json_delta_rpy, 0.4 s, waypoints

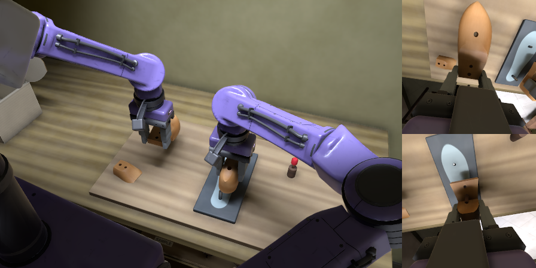R 460 -151 115, 1 -1 -100, 7 -100 1, 44. L 458 57 140, 1 0 -100, 9 -100 0, 49. Base. Camera -47 -323 755, 65 32 -69, 43 -90 -1

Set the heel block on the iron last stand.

{"right": {"position": {"x": -6.1, "y": 5.2, "z": -8.0}, "rotation": {"roll": 0.3, "pitch": 0.1, "yaw": 1.1}, "grip": 0.36}, "left": {"position": {"x": 0.0, "y": -0.7, "z": 0.4}, "rotation": {"roll": 0.1, "pitch": -0.1, "yaw": 0.0}, "grip": 0.41}, "base": {"forward": -0.2, "left": 0.0, "turn_left": 0.0}}
